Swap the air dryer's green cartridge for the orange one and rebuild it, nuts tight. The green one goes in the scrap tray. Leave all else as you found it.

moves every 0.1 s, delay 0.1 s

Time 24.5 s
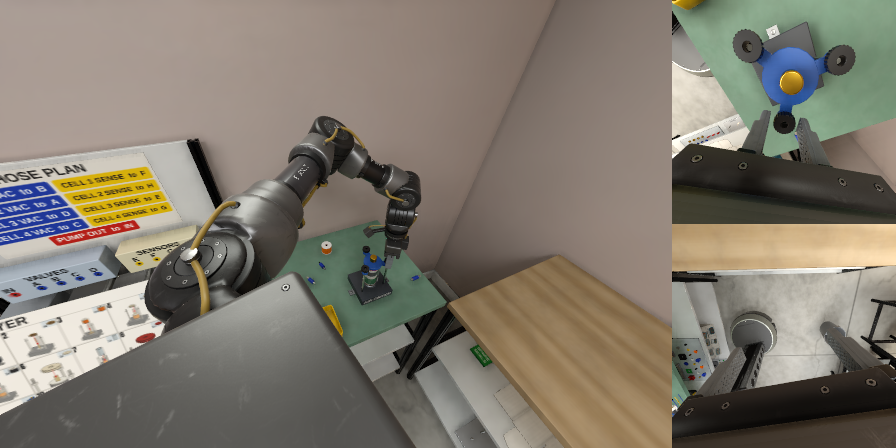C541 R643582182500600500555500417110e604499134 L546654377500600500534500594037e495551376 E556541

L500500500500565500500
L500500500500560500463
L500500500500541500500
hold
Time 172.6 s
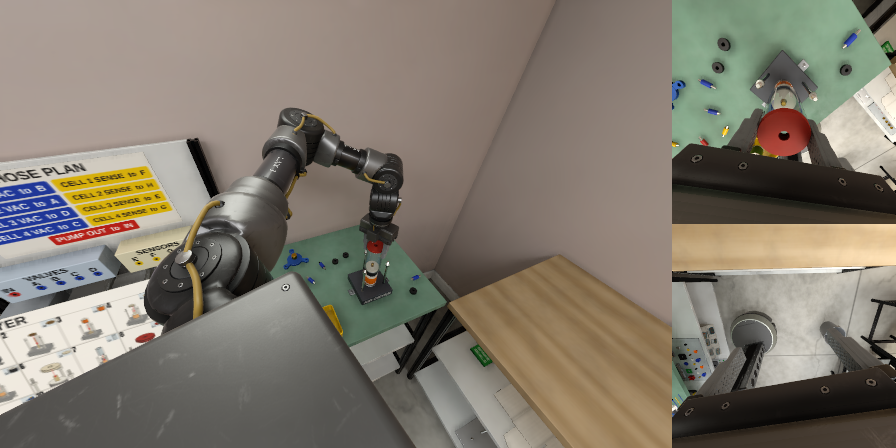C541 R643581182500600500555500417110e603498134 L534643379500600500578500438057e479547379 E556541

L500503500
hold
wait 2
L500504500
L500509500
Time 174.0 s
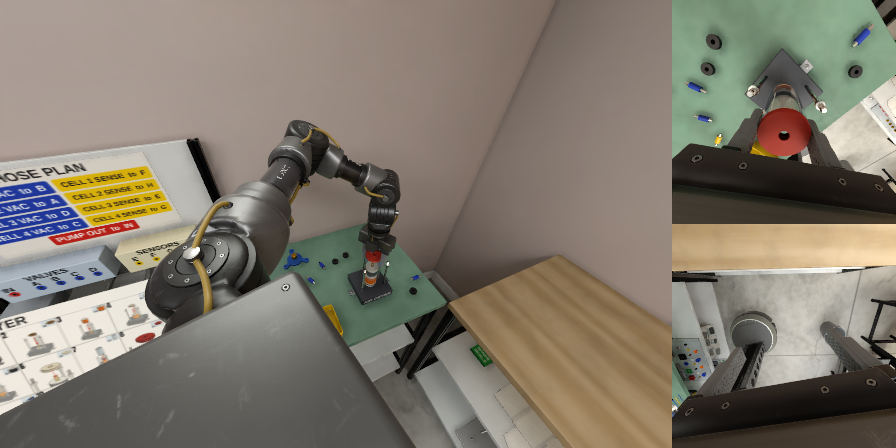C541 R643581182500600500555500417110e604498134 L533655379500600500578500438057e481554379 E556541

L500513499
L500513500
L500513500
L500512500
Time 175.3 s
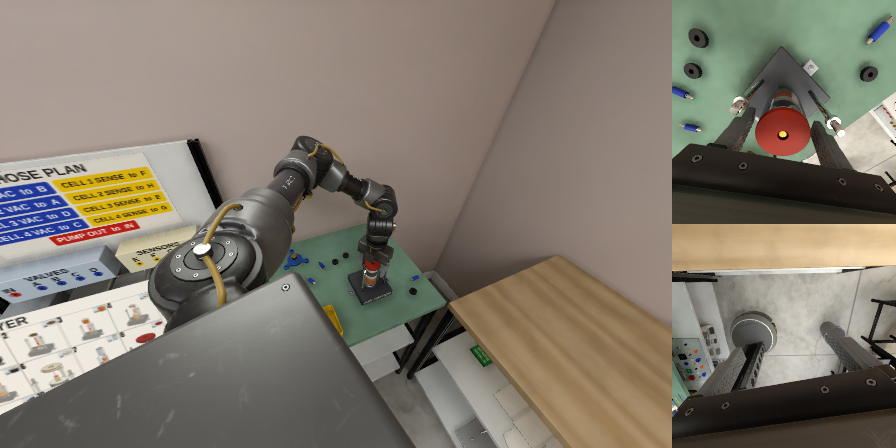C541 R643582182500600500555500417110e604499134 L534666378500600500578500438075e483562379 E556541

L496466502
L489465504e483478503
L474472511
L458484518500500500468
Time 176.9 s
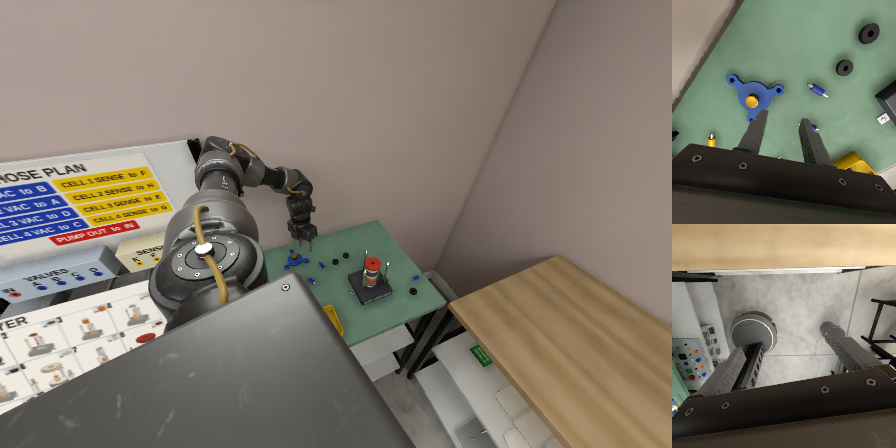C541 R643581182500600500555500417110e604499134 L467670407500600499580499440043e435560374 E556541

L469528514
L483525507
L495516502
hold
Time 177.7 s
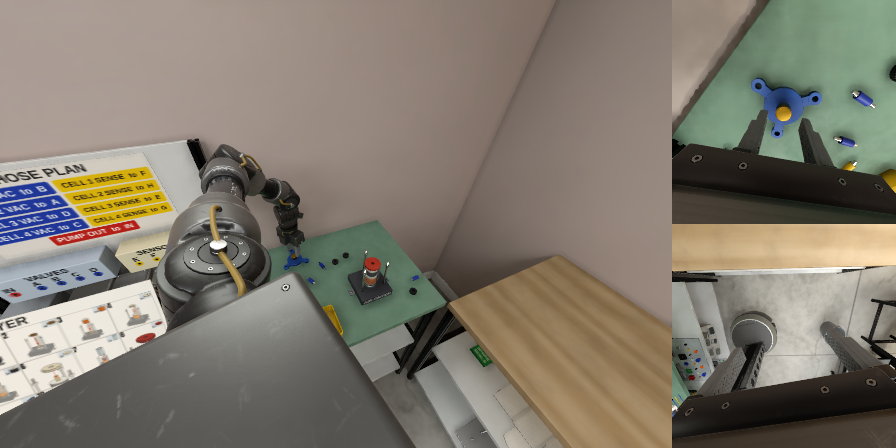C541 R643582182500600500555500417110e604499134 L456681412500600500580500441043e436566374 E556541

L500520500
L500524500
L500518500
L500510499
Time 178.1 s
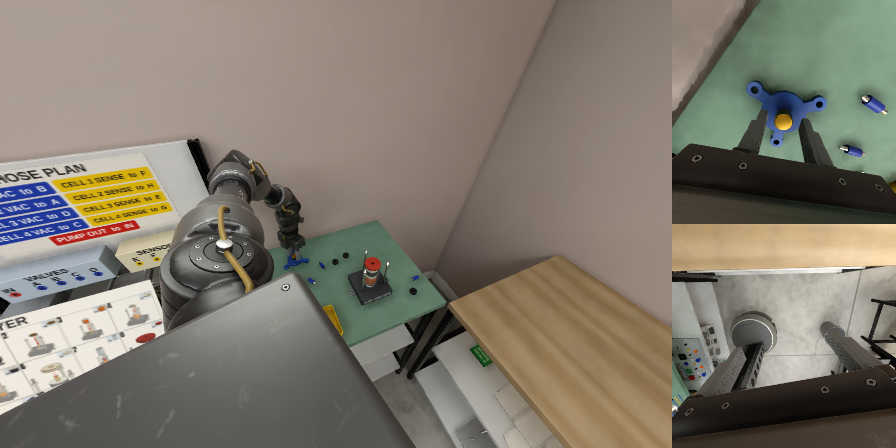C541 R643582182500600500555500417110e604499134 L456688412500600500580500441043e439569375 E556541

hold
hold
L500499500500500500460
L500500501500500500460
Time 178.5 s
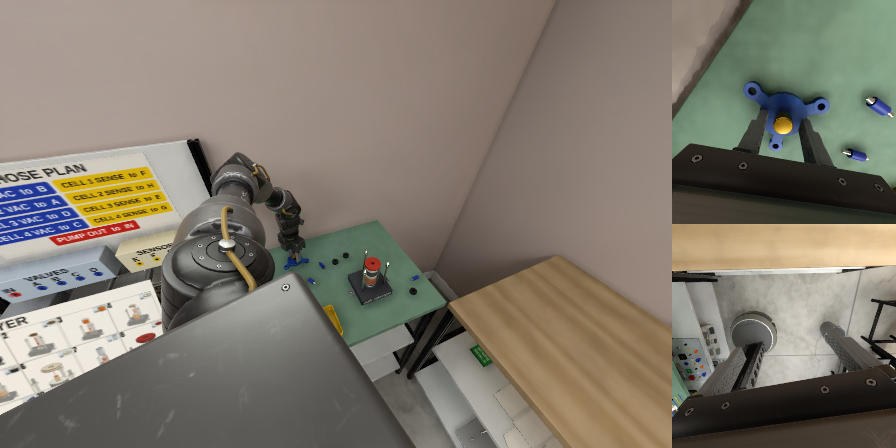C541 R643582182500600500555500417110e604499134 L456689412500600500580500441043e441571375 E556541

L500500501500500500460
L500500500500500500464
hold
hold
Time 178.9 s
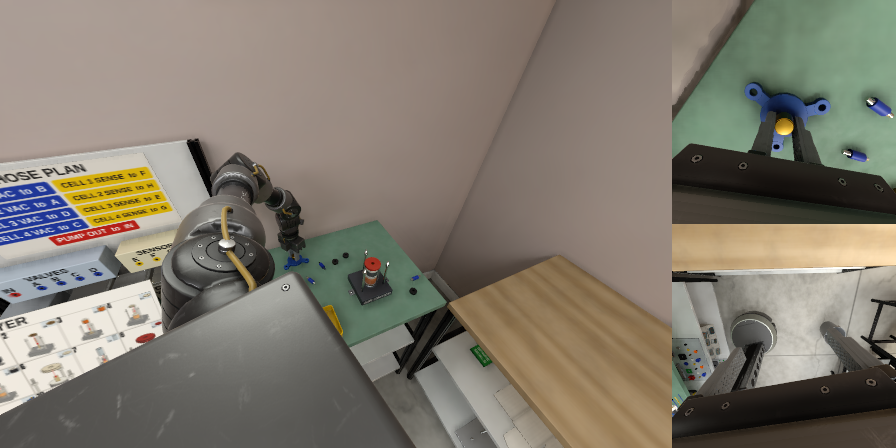C541 R643582182500600500555500417110e604499134 L456689412500600500580500441023e441571375 E556541

hold
hold
L503484499
L508468497
L521454491
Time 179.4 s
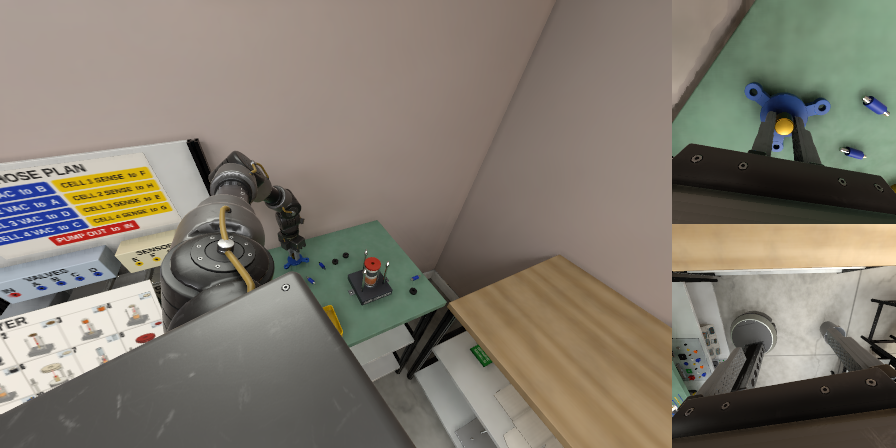C541 R643582181500600500555500417110e604499134 L456686412500600500580500441023e440570374 E556541

L534451484500501500500
L547452480
L552457478
L556462477499501500500
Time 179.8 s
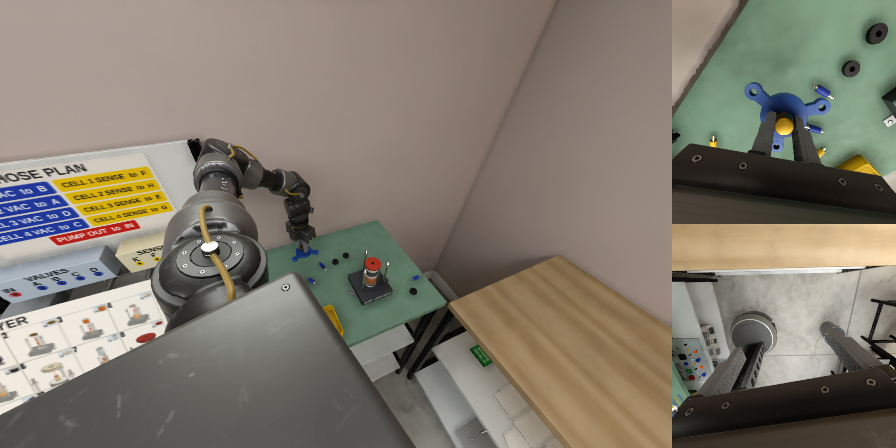C541 R643581182500600500555500417110e604499135 L470668406500600501580500440023e434561374 E556541

L558465476
L559467475
L559470475e535489511
L560471474500501500500
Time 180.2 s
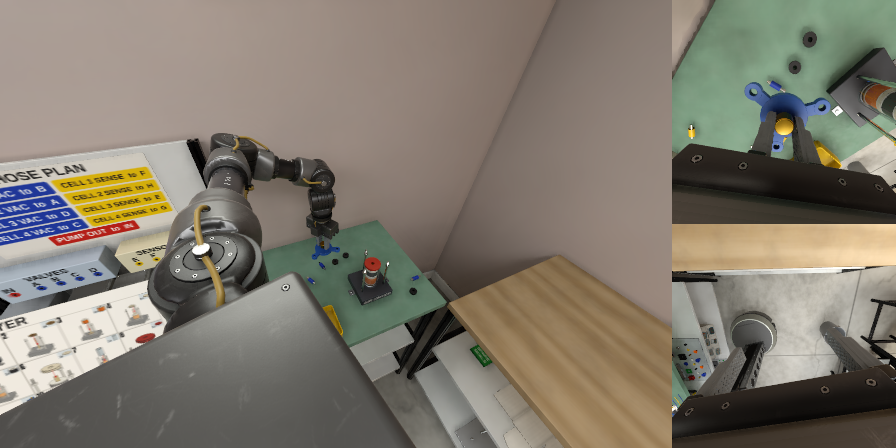C541 R643582182500600500555500417110e604499134 L492654397500600500579500439023e440559376 E556541

L561473473
L561477473
L562480473499501500500e554489506
L559487475e556485503
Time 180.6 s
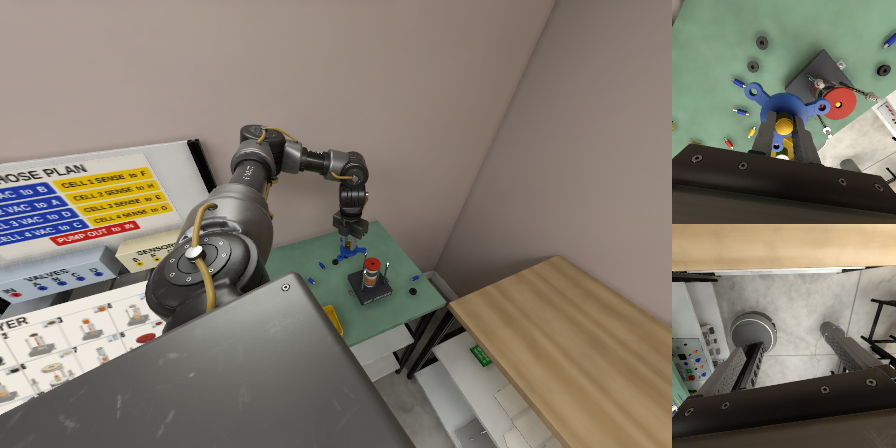C541 R643582182500600500555500417110e604499134 L515645387500600500579500439023e457555380 E556541

L551495478e551488500
L534508485
L518516492
L505515498
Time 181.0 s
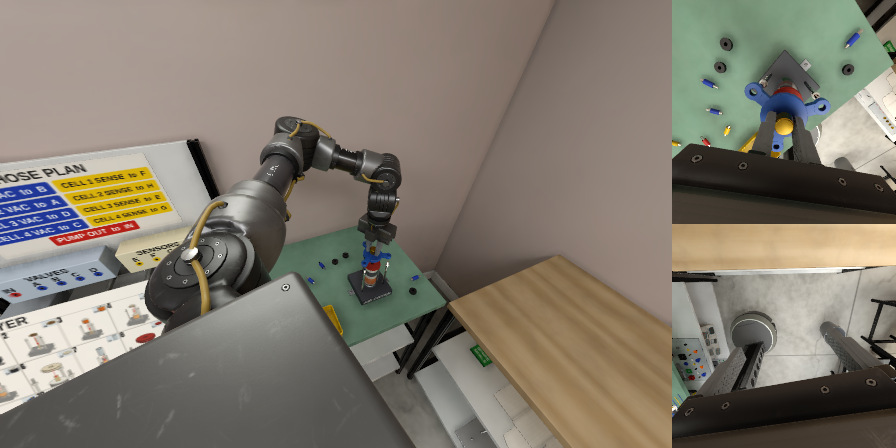C541 R643582182500600500555500417110e603499135 L533644379499600500578500438023e476551380 E556541

hold
hold
hold
hold
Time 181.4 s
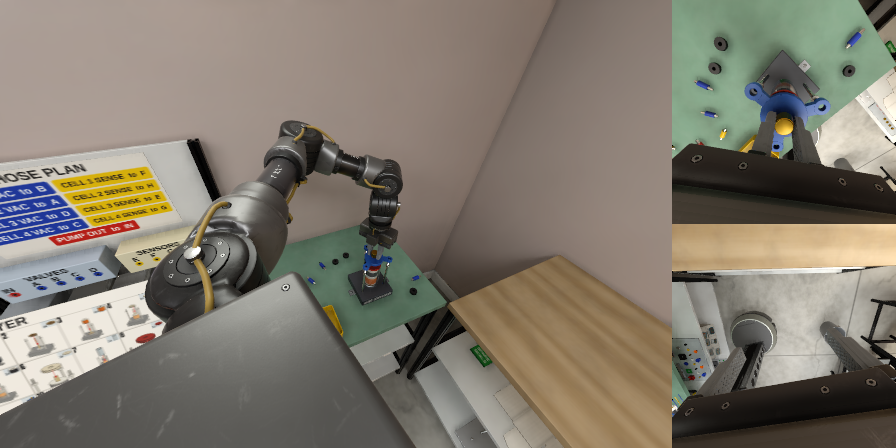C541 R643581181500600500555500417110e604499134 L534648379500600500579500438023e479553379 E556541

hold
L500506499
L499513500
L498517500
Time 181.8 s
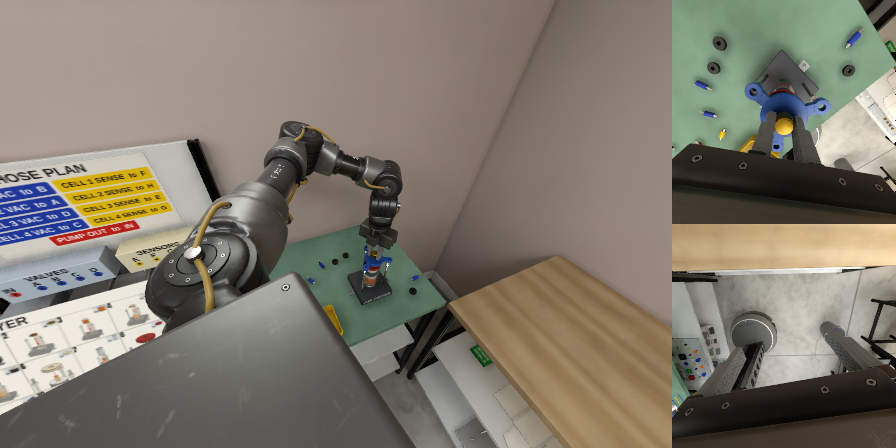C541 R643582182500600500555500417110e604499134 L534649379500600500578500438023e479554380 E556541

L500515500
L500509500
hold
L500501499
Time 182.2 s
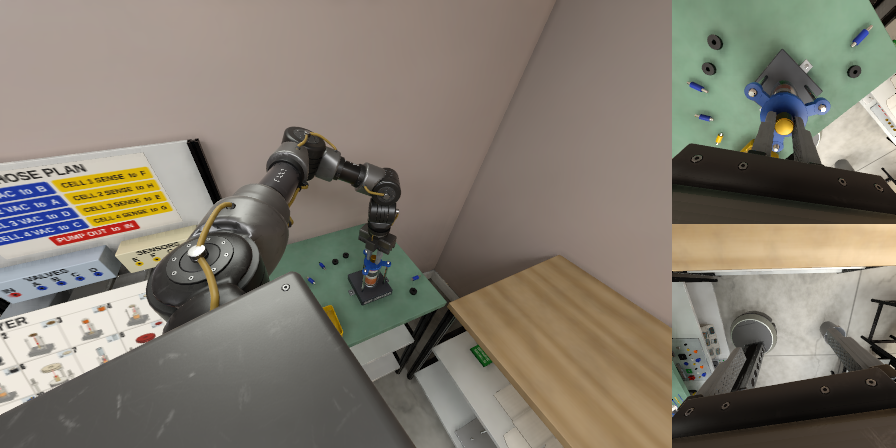C541 R643582182500600500555500417110e604499134 L534654379500600499578500438023e480557380 E556541

hold
hold
L499501500500500500519
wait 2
L500501500
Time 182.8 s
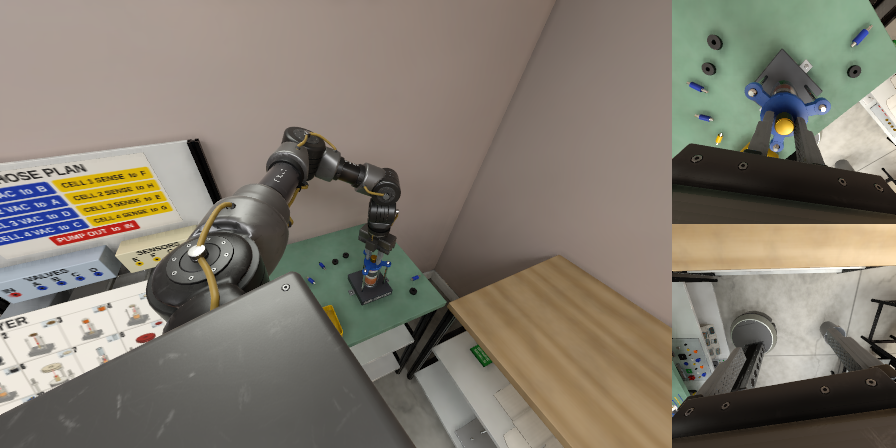C541 R643582182500600500555500417110e604499134 L533654379500600500578500438036e479557380 E556541

hold
hold
hold
hold
L500487500
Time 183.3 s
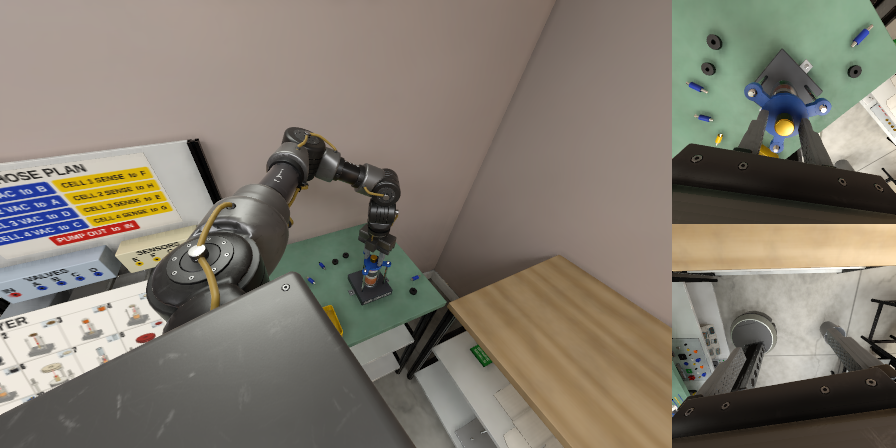C541 R643582182500600500555500417110e604499134 L534654379500600500578500438042e480557380 E556541

L503475499
L515471497500501500500
L529478495500502500500
L547492492500503500500e545493492
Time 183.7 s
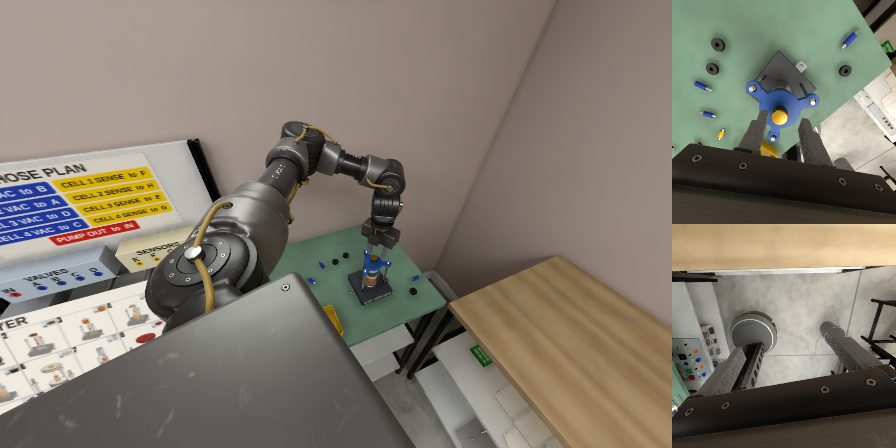C541 R643581182500600500555500417110e604499134 L537646378500600500578500437042e480554380 E556541

L559508491
L563524490
L557536491
L548546492501499500500
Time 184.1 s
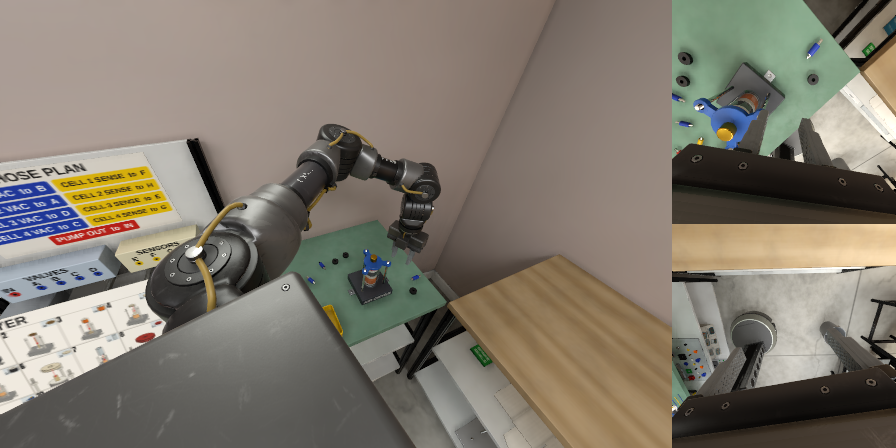C541 R643581182500600500555500417110e603498134 L558649374500600499577500436042e500554375 E556541

L539554493501498500500
L529560495e540540470
L520562497
L510555499
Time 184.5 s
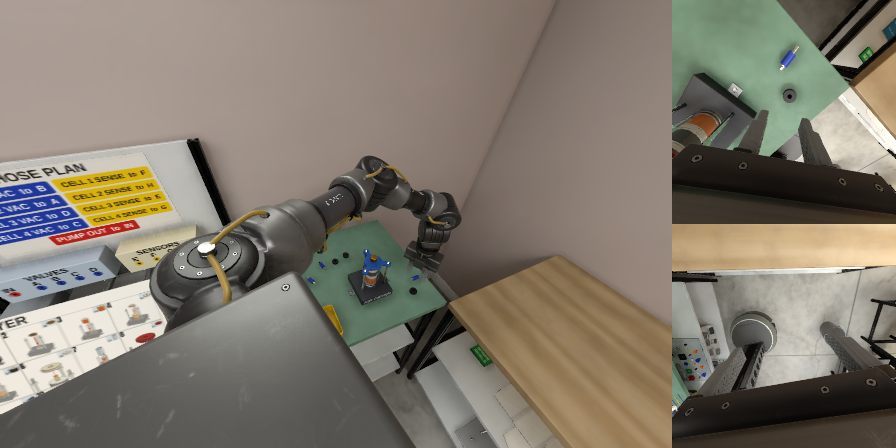C541 R643581182500600500555500417110e604499134 L573671372499600499578500437042e520568364 E556541

L503543500
L500524501
L499510501
hold
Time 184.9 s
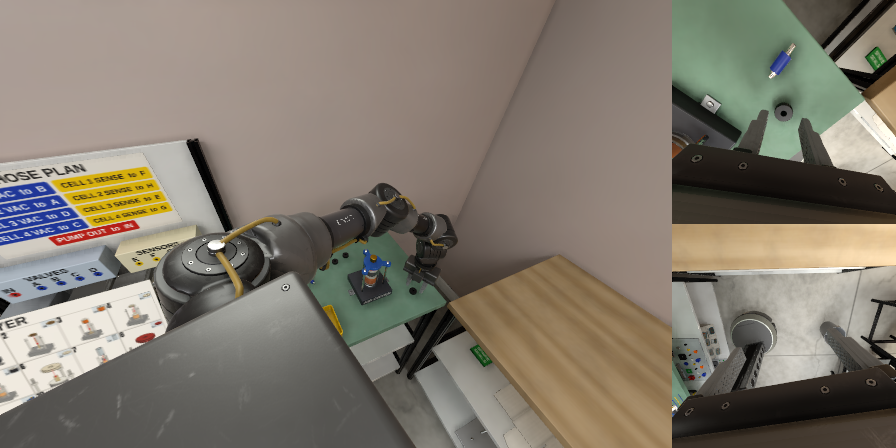C541 R643582182500600500555500417110e603499134 L575685371499600500578500437042e526581355 E556541

hold
hold
L500509500
L500517500
